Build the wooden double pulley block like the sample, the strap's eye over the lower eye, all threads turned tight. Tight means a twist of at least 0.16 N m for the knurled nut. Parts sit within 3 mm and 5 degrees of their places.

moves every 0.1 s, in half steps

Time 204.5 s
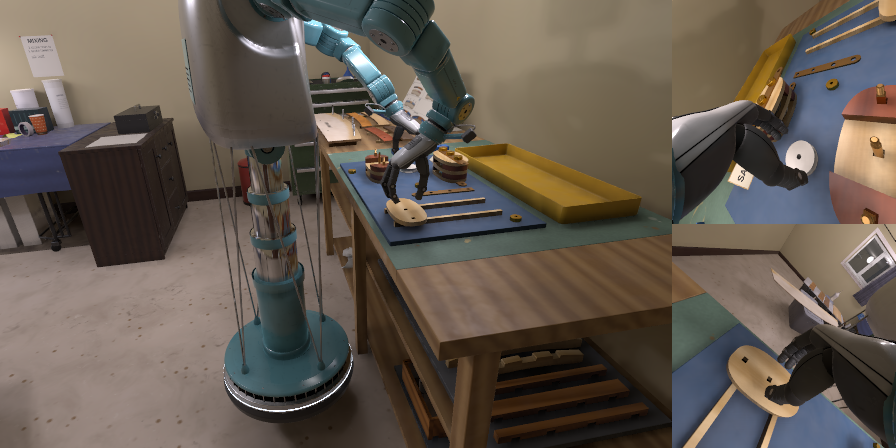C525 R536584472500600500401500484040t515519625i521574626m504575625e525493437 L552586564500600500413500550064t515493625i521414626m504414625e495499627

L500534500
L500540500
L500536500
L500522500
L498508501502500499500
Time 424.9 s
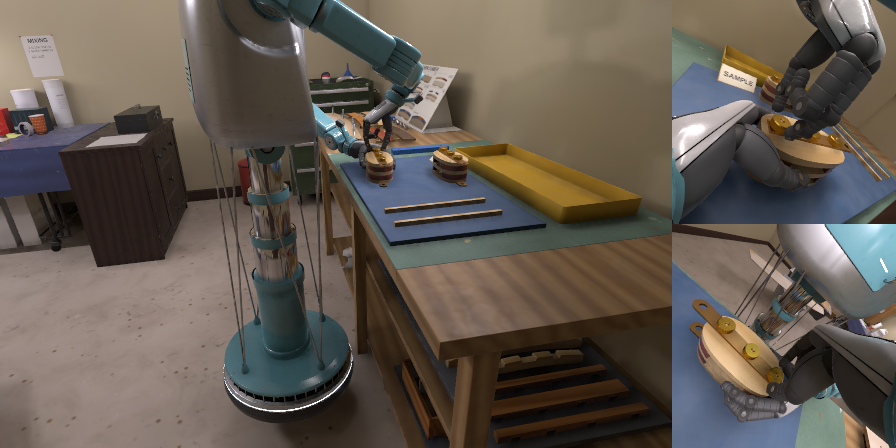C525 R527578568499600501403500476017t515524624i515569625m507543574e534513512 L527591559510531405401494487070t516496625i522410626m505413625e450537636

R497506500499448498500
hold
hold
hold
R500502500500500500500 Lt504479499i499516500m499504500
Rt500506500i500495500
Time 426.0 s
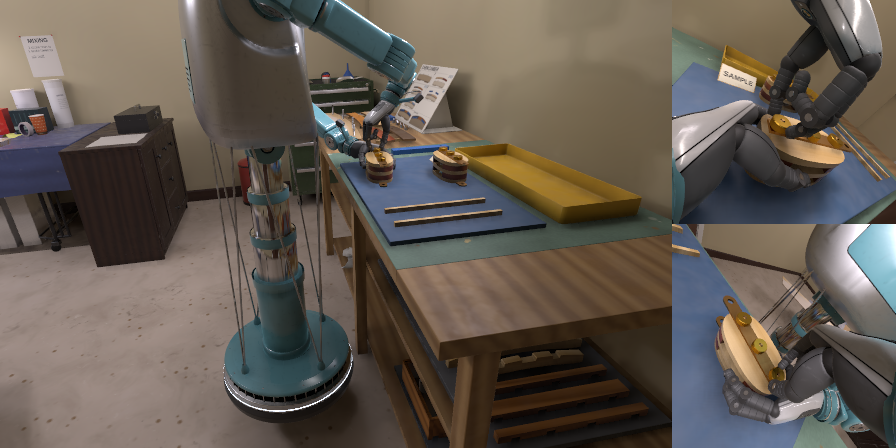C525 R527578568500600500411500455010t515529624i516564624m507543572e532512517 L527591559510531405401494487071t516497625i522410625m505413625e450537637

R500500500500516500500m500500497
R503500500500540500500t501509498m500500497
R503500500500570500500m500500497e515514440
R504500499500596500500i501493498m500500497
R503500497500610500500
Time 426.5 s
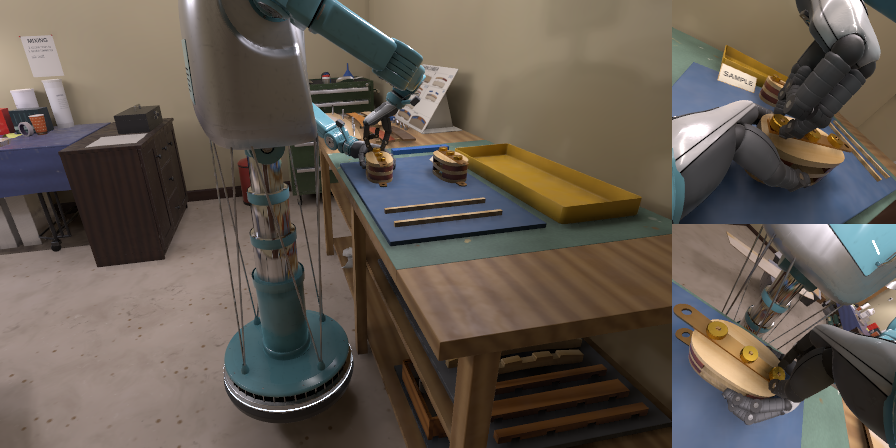C525 R528578568500600500401500511009t514530624i516565624m507543567e534515506 L527591559510531405401494487071t517496625i522409625m505413625e450538637

R503500497500614500500m500500497
R500500497500616500500e490522387
R500500497502616499500
R500502497502614499500i501491498m500501498
R497502497501610502500e450542427
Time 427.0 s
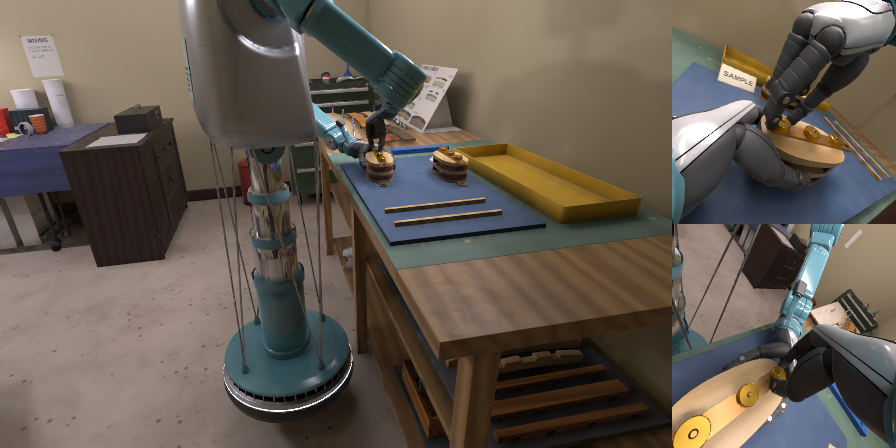C525 R527578567500600499459501591009t514531623i515565625m507544564e531521479 L527591559510531405401494487071t517496625i522409625m505413625e450537637

R497500497501610502500
R499502498502614499500e422564470
R499502498500616497500
R499500498500616497500t503506499
R500500500499616498500
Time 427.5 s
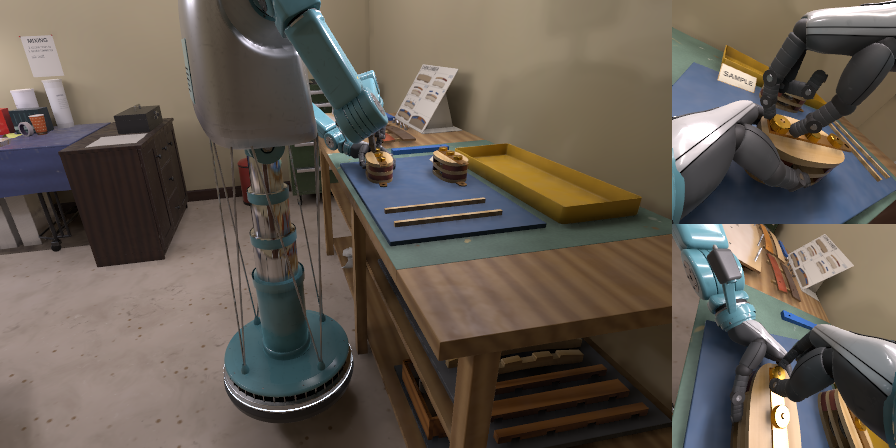C525 R527578568499600500558500582009t515531624i515566625m507544563e511538474 L527591559510531405401494487071t516497625i522410625m505413625e450537636

R500500500499616498500
R498502501499616498500e419542590
R498502501499616498500 Lt503480499i499516500m498504500
R501500502499606498500e444512601
R500500500497586500500
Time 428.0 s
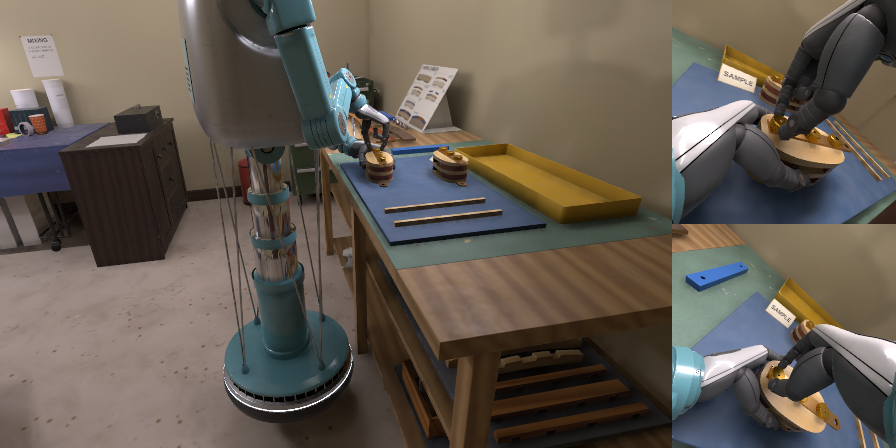C525 R527578568499600501600501495009t516530624i515565625m507544563e490548496 L527591559511531405401494487071t516497625i522410625m505413625e450538636

R502500499496556498500
R500500500497524500500
Rt500508498i501492498m500501500 Li499515500m498503500
Lt503481500
hold
Rt500504499i501496499
Rt501500500i500499500m500499500 Lt503479499
Rt500499500i500501500
Rt500498500i500502500 Lt503477499i500516500m498504500
Rt500498500i500502500 Lt503478499
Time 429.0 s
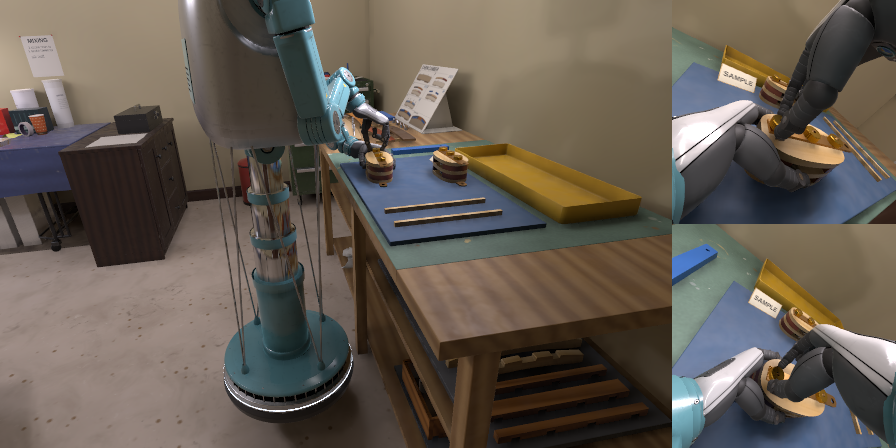C525 R527578568500600500598500479013t516527624i515567625m507544563e487547504 L527591559510531405401494487071t516497625i522410625m505413625e450537636

Rt500498500i500502500
Rt500497500m500500501 Lt503479499
Rm500499506
R500500500500488500500i500501500m500498507
R500498500500462500500m500499507
R499494498500432500500m499500506
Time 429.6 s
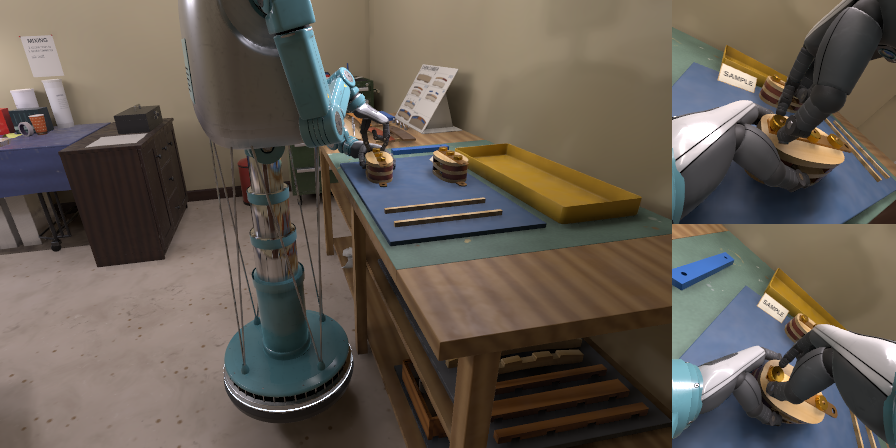C525 R527578568500600500600500497016t516525624i515569625m507543571e488548500 L527591559510531405401494487071t516497625i522410625m505413625e450537636

R499492498502406499500m499500502e557492409
R499492498502392499500m500500502e575478399
R500496497500386500500m500501502e583462403
R502498499500384503500t499500500
R502500499500386503500
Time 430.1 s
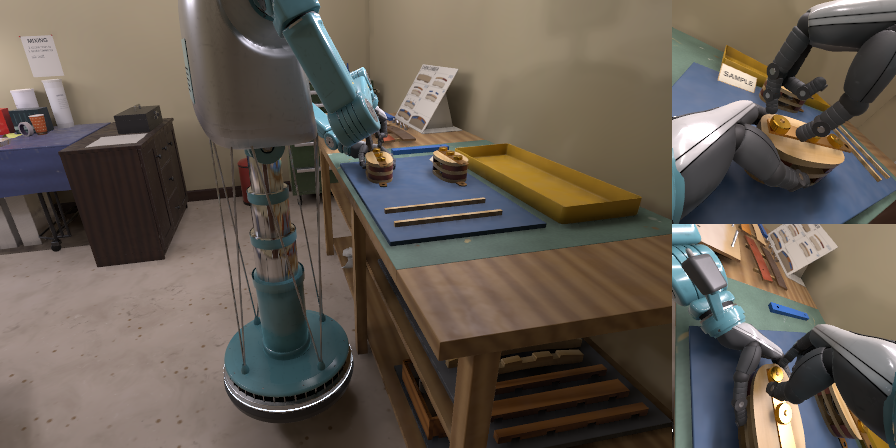C525 R527577567501600499556501583016t515525624i515569625m506543574e507541477 L527591559511531405401494487071t516497625i522410625m505413625e450537636

R504500499501386502500
R504500499501386502500
R506498500501388504500
R507498502500390503500
R507498502501390502500
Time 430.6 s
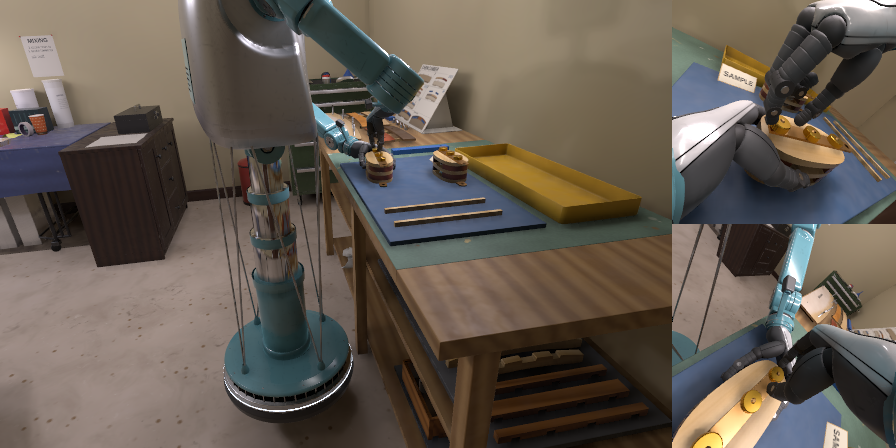C525 R527577567501600499458501591016t515525624i515569625m506544574e529523475 L527591559511531405401494487071t516497625i522410625m505413625e450537636

R504498502501388502500
R503498503500386503500
R501498504500384503500
R500502506500384500500
R498508504500384500500
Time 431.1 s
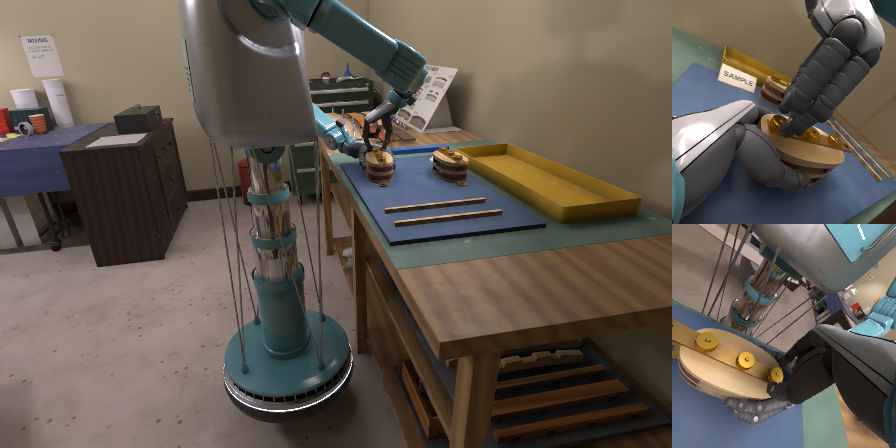C525 R528577568500600501400500509016t515525624i515569625m506544574e535516500 L527591559510531405401494487071t516497625i522410625m505413625e450537636

R498510501499394498500
R497510500499414498500 Lt504480499
R497510500499442498500
R500506500499472498500
hold
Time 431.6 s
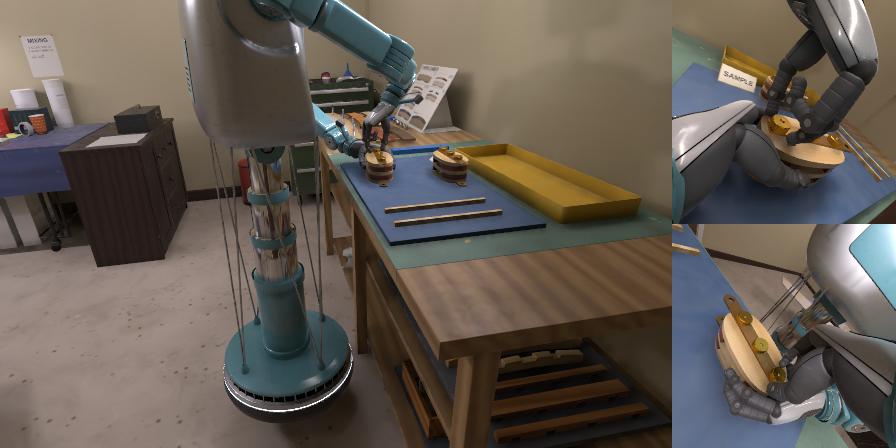C525 R527579568500600500411500454016t515525624i515569625m506544574e532512518 L527591559510531405401494487071t516497625i522410625m505413625e450537636

R500502500500500500500 Li499515500
Lt504481500m498503500
R500500500t500505500i499496500 Lt504482500i499514500
hold
Ri500496500 Lt504480500i499515500
Rt500499500i500495500
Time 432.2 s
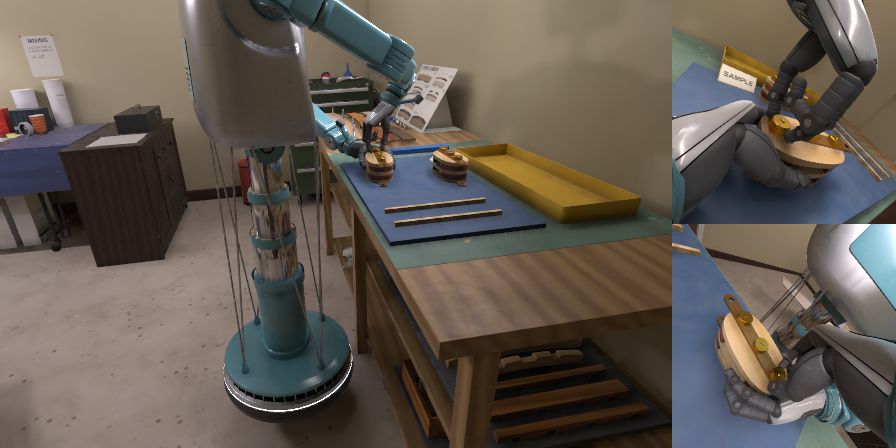C525 R527579568500600500411500455012t515528624i515566625m506544574e532512518 L527591559510531405401494487071t516497625i522410625m505413625e450537636

Lt504479499
Rt500501500i500499500 Lt504477499i499517500m498504500
Rt501515496i502488496m500500499 Lm498505499
Rt503529490i505475489m500500497
Rt505539482i507465481
Rt505537483m500500497
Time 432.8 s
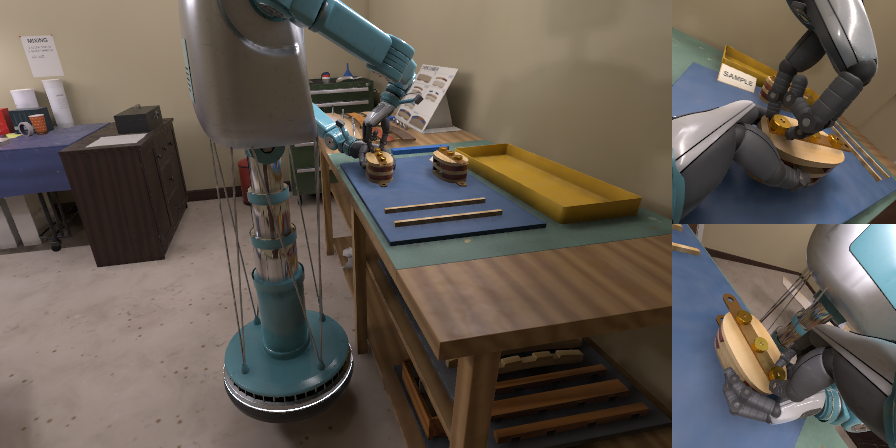C525 R527579568500600500411500455007t513530624i521561625m506544572e532512518 L527591559510531405401494487070t517497625i522410626m505413625e450537636

R502500499500506500500m500500497
R498500501500518500500t510536483i504467482m500500497 Lt504476498
R498500501500528500500i505467483m500500497
R501498502500532500500
R500498500500534500500t509537483m500500497 Lt503478499
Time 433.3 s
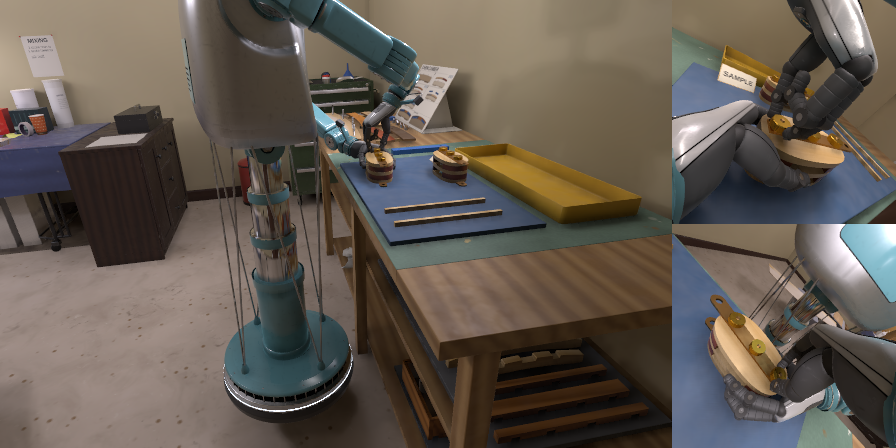C525 R527579568500600500404500471007t513530624i517562625m506544568e532514514 L527591559510531405401494487070t516496624i522410626m505413625e450537636

R500500500500534500500 Lt503479500i499515500m499504500
R500500500500532500500t509537483m500500497 Lt503481500i499514500m499503500
R500500500500532500500e508504467 Lt503482500
R500500497501532502500 Lt503478499i499517500m498504500
R500500497501532502500m500501498 Lt503476498i499518499m498505499
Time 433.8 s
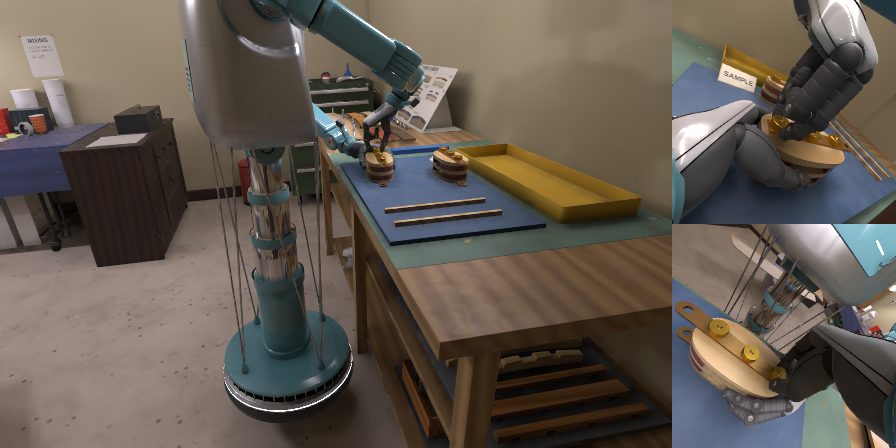C525 R527579568500600500400500501008t514530624i516562625m506544564e534516506 L527591559510531405401494487071t516497625i522410626m505413625e450538637

R499500498500532500500
R499500498500532500500
R502500499500532500500 Lt504478499i499516500m498504500
R500500497500534500500 Lt504480500i499514500m498503500
R500500497500534500500 Lt503482500i499513500
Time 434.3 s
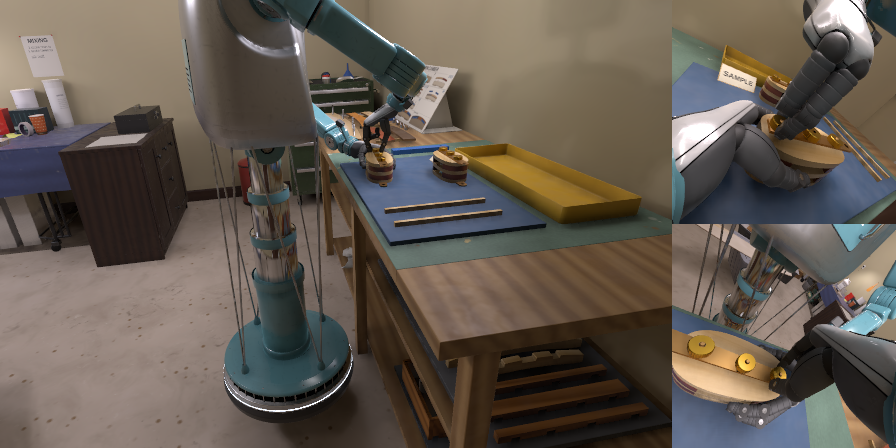C525 R527579568500600500405500531008t514530624i516562625m506545563e534518497 L527591559510531405401494487071t516497624i522410625m505413625e450538637

R499500498500532500500 Lt503483500i499512500m498502500
R499500498500532500500 Lt503482500i499514500
R502500499500532500500 Lt503480499m499503500
R499500498500532500500t509537482 Li500515500
R499500498500532500500
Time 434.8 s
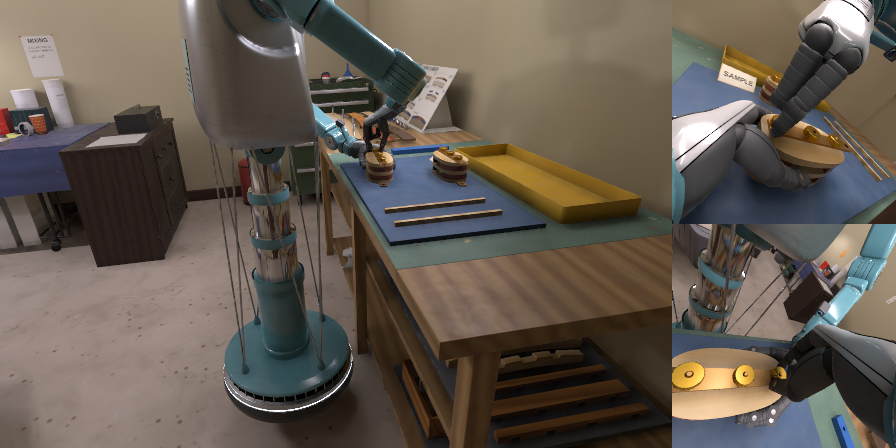C525 R527579568500600500417500555008t514530624i516562625m506545563e533521489 L527591559510531405401494487071t516497625i522410625m505413625e450538637

R499500498500532500500e497500471
R499500498500532500500 Lt503482500i499514500m498503500
R499500498500532500500
R499500498501534502500 Lt503483500i499513500
R500500500501534502500t514537482 Lm498502500
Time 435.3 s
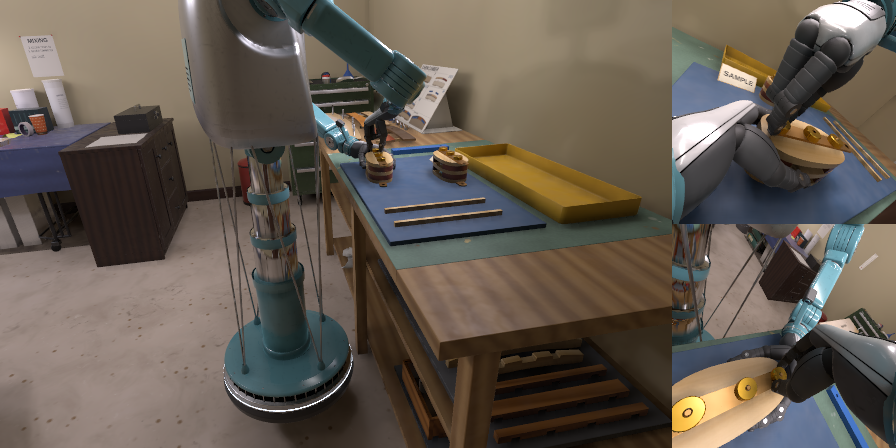C525 R527579568500600500439500579008t510531623i517562625m506545563e531522481 L527591559510531405401494487071t516497624i522410625m505413625e450537636

R500500500500534500500 Lt503481500i499514500
R500498500500528500500
hold
Rt520537482i505468484
Lt503480500i499515500m498503500
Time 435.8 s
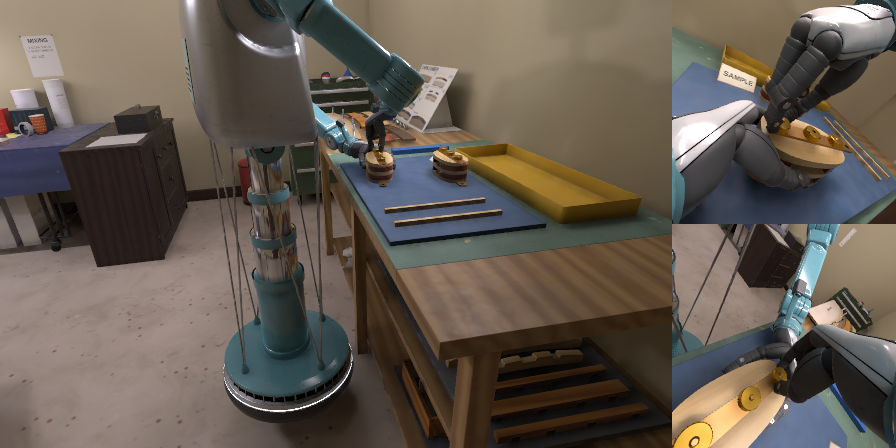C525 R527579568500600501454499589007t507531623i517561625m506545563e530523478 L527591559510531405401494487071t516497625i522410625m505413625e451537637

R499500498498502501500t521538481
Lt504479499m498504500
Rt513522493i502481493 Lt504478499i499516500
Rt501502500i500498500 Lt504477499i499517500
Rt500499500i500501500
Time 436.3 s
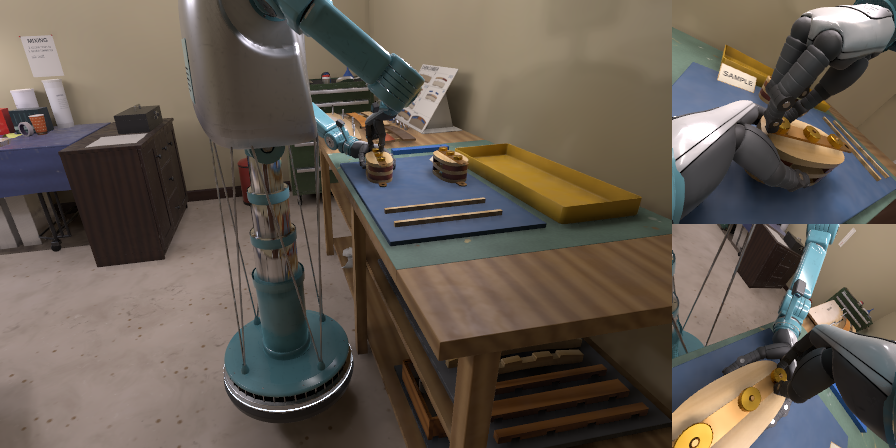C525 R527579568499600501454499589009t506529624i516562625m506545563e530523478 L527591559510531405401494487071t516496625i522409626m505412625e451537637

Rt501499500i501501500
Rt501498500i500501500
Rt501498500i500502500
Rt504493500i499506500m500499504
Rt508494501i499508500m500498507
Rt510495501i499505500m500499509
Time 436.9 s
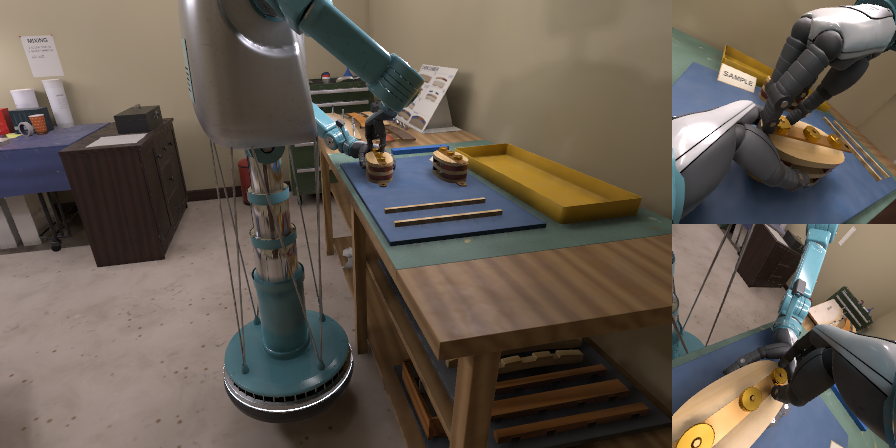C525 R527579568500600500454500589018t508523623i516569625m506544566e530523478 L527591559510531405401494487071t516496625i522410626m505413625e451537637

R500500500t510498501i499501500
R500500500500490500500t510500500i499498500m500501504
R502500499500468500500t510501500m500500502
R502498499500442500500t509502500m500500502
R503498500498416501500t507503500
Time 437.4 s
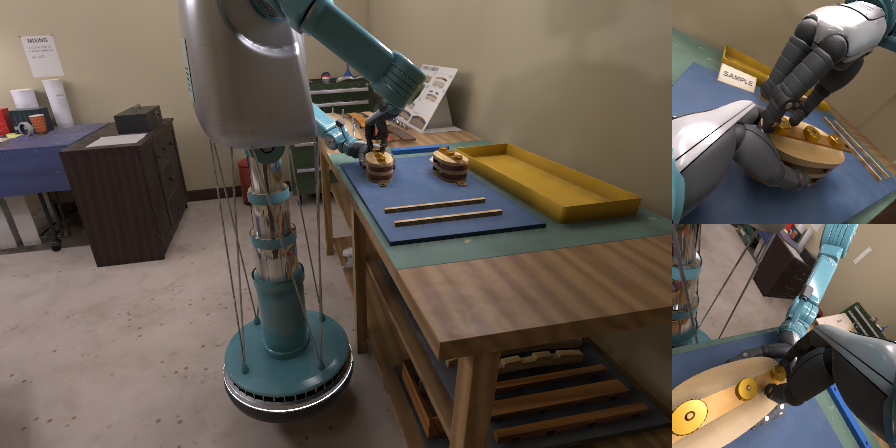C525 R527579567500600500435500576020t518521624i515570625m506543573e532521482 L527591559510531405401494487071t516497625i522410626m505413625e450537637

R504496502500402500500t503504500
R503496503500398500500t496502500
R500500503500396500500t494501500
R500502503499396498500
R498502501499404498500
